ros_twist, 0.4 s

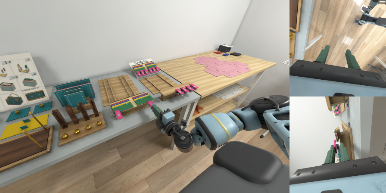R 535 -289 64, 100 -1 0, 0 0 -100, 16. L 355 359 212, 0 0 -100, -98 -18 0, 52. Base. Camera 207 -43 466, 68 -39 -62, -50 -87 0

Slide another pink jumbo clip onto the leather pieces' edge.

right_twist: {linear: {x: 0.001, y: 0.234, z: 0.000}, angular: {x: 0.02, y: -0.01, z: 0.00}}
right_gripper: {position: 0.014}
left_twist: {linear: {x: 0.000, y: 0.000, z: 0.000}, angular: {x: 0.00, y: 0.00, z: 0.00}}
left_gripper: {position: 0.052}
cmd_vel: {linear: {x: 0.000, y: 0.000}, angular: {z: 0.000}}
